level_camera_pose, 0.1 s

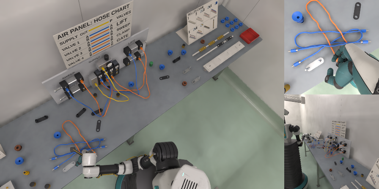R -257 1337 143, -52 74 -43, 18 58 79, 10, tips 18 29 106, 18 65 108, 6 44 74, -10 40 66, -21 39 59. Base. Camera 2301, 10 90 43, 99 -11 0
R436834286448574457518558579010t500500500i500500500m500500500r500500500l500500500 B500500500

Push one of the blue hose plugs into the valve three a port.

R436834287448574457518559579011i500500499m501500500 B500501501
